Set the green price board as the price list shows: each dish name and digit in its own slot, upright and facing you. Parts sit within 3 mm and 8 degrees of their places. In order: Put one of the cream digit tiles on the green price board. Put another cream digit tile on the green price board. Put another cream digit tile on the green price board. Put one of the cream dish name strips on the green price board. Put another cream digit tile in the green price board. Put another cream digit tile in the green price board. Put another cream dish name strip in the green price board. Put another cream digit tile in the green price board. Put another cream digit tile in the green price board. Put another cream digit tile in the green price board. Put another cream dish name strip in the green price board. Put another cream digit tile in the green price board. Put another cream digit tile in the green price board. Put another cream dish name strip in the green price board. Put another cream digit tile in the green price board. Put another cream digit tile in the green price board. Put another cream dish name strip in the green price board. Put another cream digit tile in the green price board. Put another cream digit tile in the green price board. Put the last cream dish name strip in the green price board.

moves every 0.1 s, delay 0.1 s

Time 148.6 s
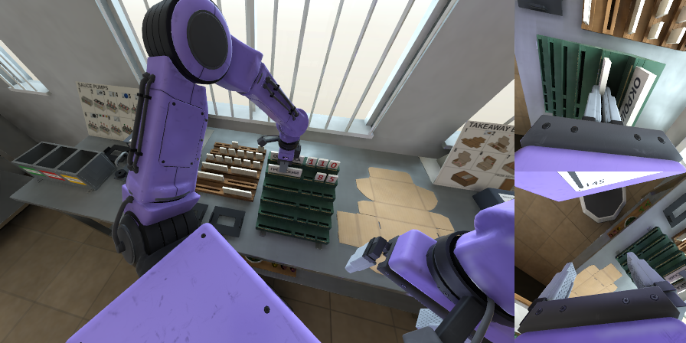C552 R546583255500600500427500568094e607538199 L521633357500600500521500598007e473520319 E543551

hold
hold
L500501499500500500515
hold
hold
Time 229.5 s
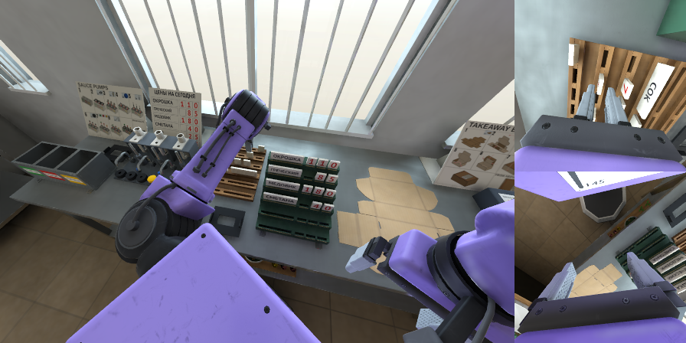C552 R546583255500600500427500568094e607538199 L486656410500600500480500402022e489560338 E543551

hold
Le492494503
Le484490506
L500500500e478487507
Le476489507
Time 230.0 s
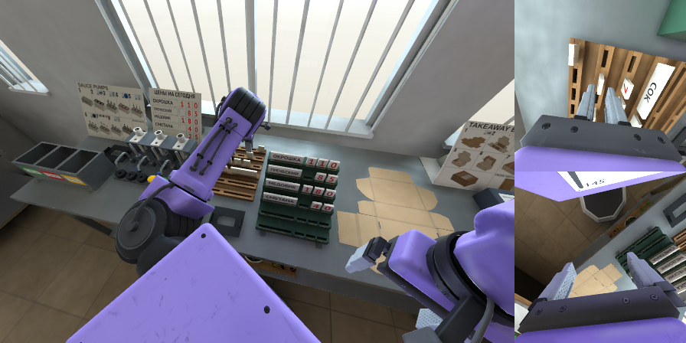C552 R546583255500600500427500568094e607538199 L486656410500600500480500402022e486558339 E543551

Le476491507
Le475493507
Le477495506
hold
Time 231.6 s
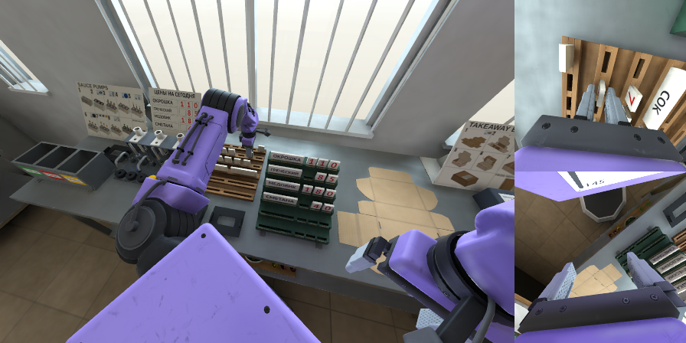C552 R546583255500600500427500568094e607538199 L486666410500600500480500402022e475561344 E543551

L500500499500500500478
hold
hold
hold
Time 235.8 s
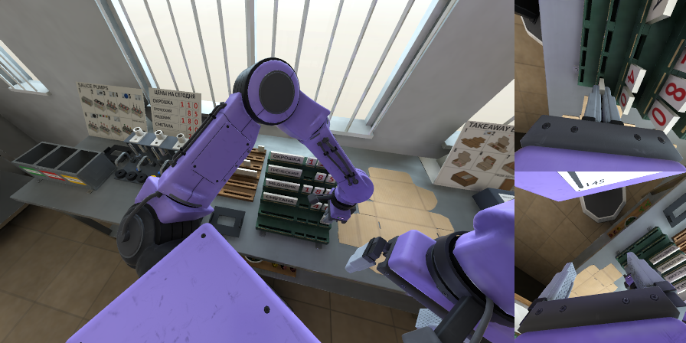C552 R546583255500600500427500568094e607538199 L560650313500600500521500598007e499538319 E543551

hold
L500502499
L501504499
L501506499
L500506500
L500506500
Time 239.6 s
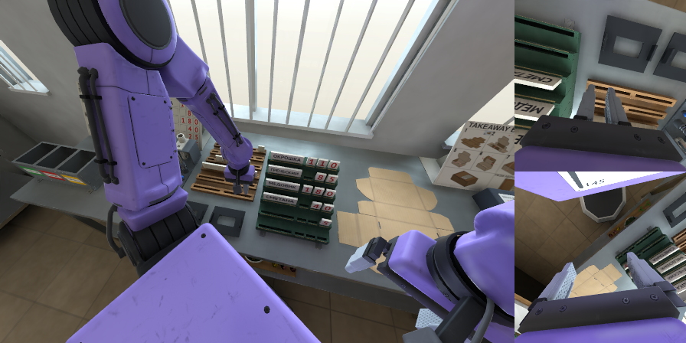C552 R546583255500600500427500568094e607538199 L479644342501600499400501508022e458513313 E543551

L468504574501452502500e496520527
L477503578501455502500e503524530
L483503580501457501500
L487504580501458501500
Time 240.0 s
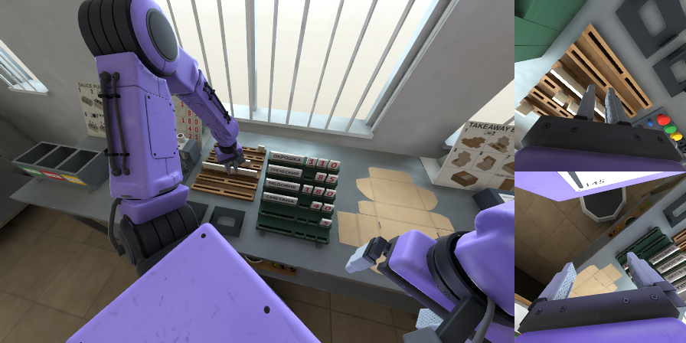C552 R546583255500600500427500568094e607538199 L468646369500600499413500450022e453520322 E543551

L489504579501459501500
L490505574501462500500
L491506567501466500500
L492508558501471500500
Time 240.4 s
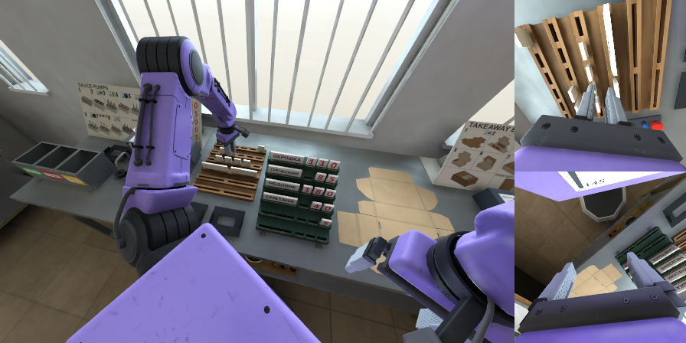C552 R546583255500600500427500568094e607538198 L464647397500600499449499414022e458534334 E543551

L494509548502476501500
L495513536502482501500
L497516523502489500500
L498517512501494500500
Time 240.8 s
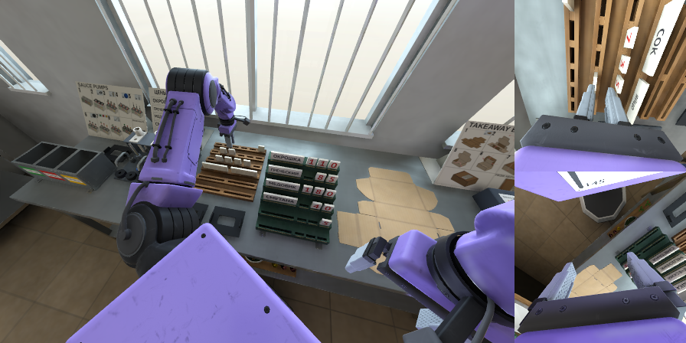C552 R546583255500600500427500568094e607538198 L462651413500600499476499403022e460549343 E543551

L499514506
L500510502
hold
L500502500
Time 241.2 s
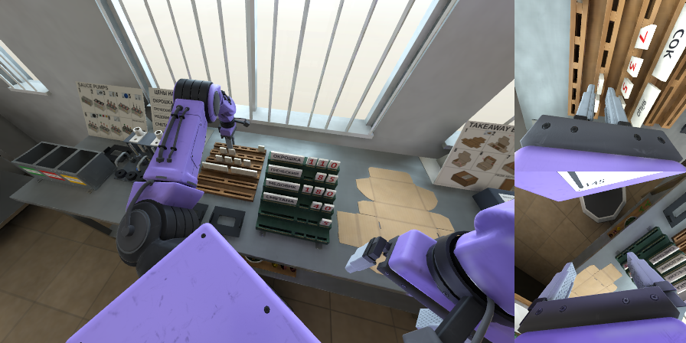C552 R546583255500600500427500568094e607538199 L462656416500600500479500402022e461556345 E543551

hold
L500500500
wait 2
L502505499
L504511499
L504519499
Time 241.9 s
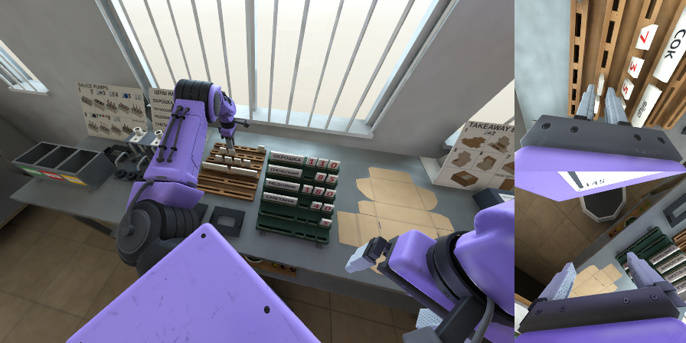C552 R546583255500600500427500568094e607538199 L462657416500600500479500402022e461556345 E543551

L504523500
L502520500
L501514500
L500507500
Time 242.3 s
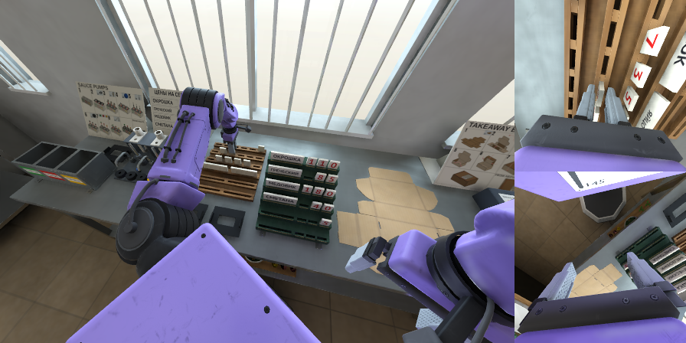C552 R546583255500600500427500568094e607538199 L463664415500600500479500402022e462562346 E543551

hold
hold
hold
L500500500500500500478
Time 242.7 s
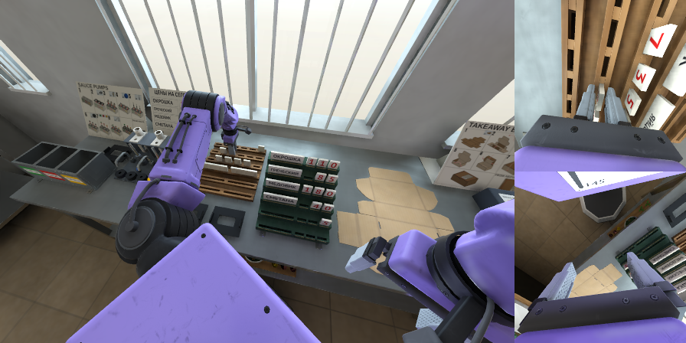C552 R546583255500600500427500568094e607538199 L463666415500600500479500402022e462563347 E543551

hold
hold
hold
hold
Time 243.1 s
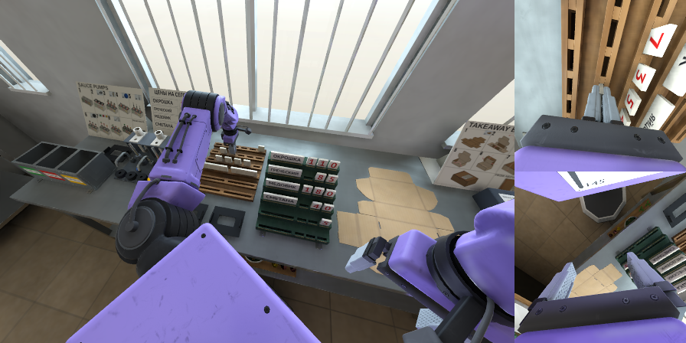C552 R546583255500600500427500568094e607538199 L463666415500600500479500402007e462563347 E543551

hold
L500494500
L500487499
L501475498500502500500
L502466493500504500500
L505460480500512500500
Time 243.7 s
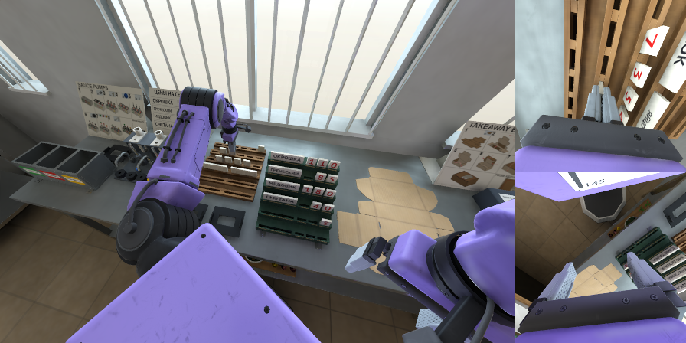C552 R546583255500600500427500568094e607538198 L463662415500600500478500402007e462559346 E543551

L509460464500522500500
L513464448499533500500
L516469436499540501500e489442466
L518475429499544501500
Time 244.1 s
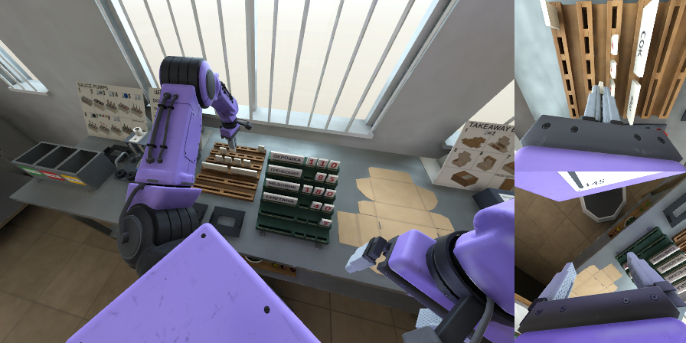C552 R546583255500600500427500568094e607538199 L466648404500600501455501411007e461540338 E543551

L520478426499546500500
L522480426498548500500
L526481428498549501500
L531481430499550501500
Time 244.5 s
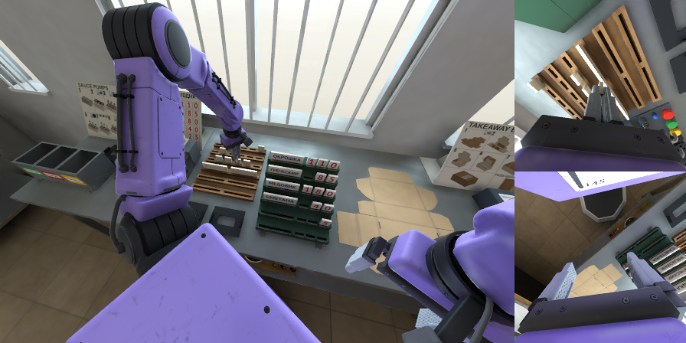C552 R546583255500600500427500568094e607538199 L474639378500600501413501450007e456521324 E543551

L537481433499551501500e491478466
L543480437499551500500
L548480441498552500500
L553480447499552500500
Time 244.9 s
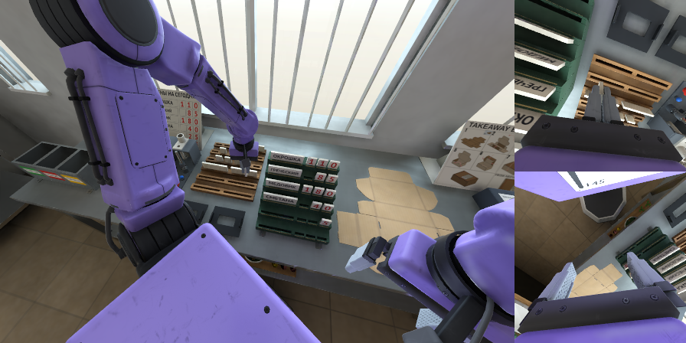C552 R546583255500600500427500568094e607538199 L485633356500600501400500505007e454512310 E543551

L557480451499551500500
L562480457499550500500e508502505
L566481461499549500500e515506513
L570483465499549500500
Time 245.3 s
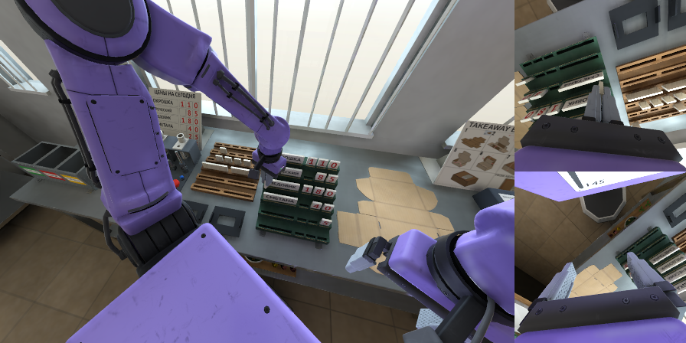C552 R546583255500600500427500568094e607538199 L507624335499600501429499571007e455510307 E543551

L570487467499548499500
L568498470498545499500
L563512473499541499500
L551531477499533499500
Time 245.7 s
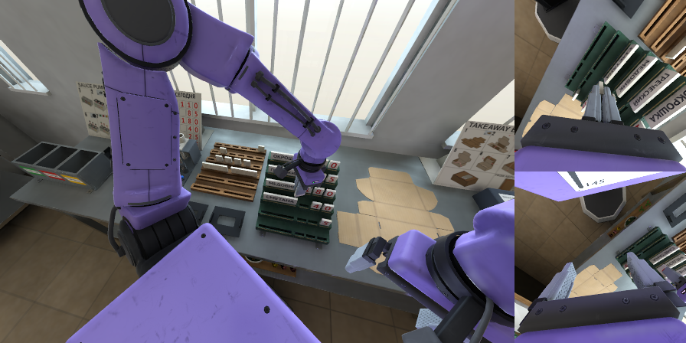C552 R546583255500600500427500568094e607538199 L533619323499600501483499599007e467514312 E543551

L539546482499525499500
L524553489499516499500e540530513
L513553494500509498500e533528510
L505546497
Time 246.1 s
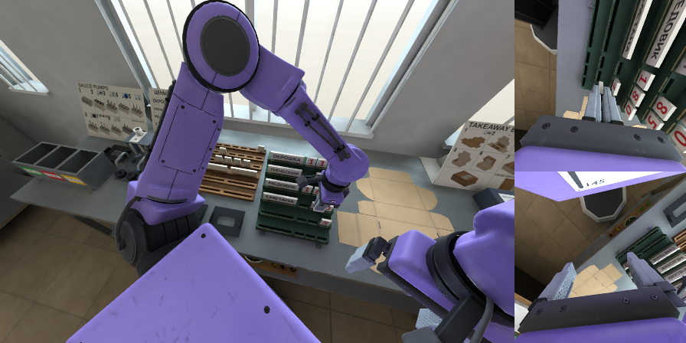C552 R546583255500600500427500568094e607538199 L547631316498600500516500599007e485524317 E543551

L502537498500501499500
L501525499
L500516500
L500508500
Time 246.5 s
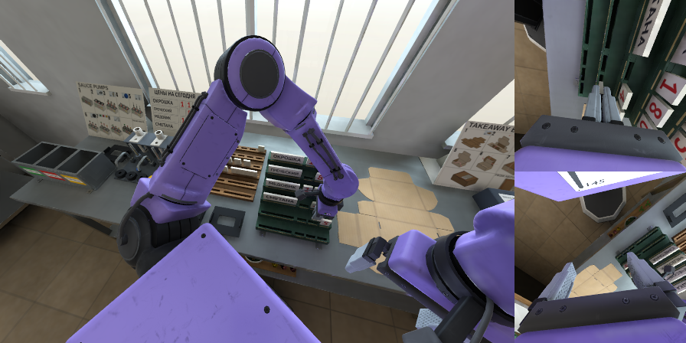C552 R546583255500600500427500568094e607538199 L550648315499600500521500598007e493532319 E543551

hold
hold
L500500500
hold
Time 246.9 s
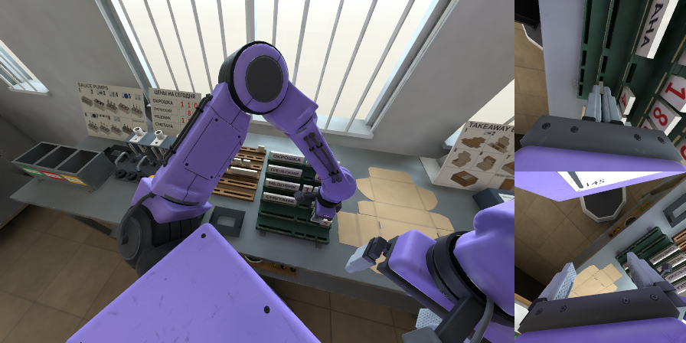C552 R546583255500600500427500568094e607538199 L550651315500600500521500598007e494533319 E543551

hold
L499501500
L498503501
L497505501
L498506501
L500506500
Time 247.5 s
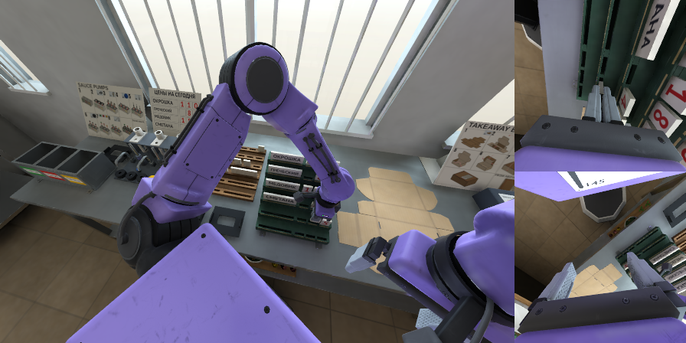C552 R546583255500600500427500568094e607538199 L549652316500600500521500598007e494533319 E543551

L500506500
L500506500
L500500500
hold
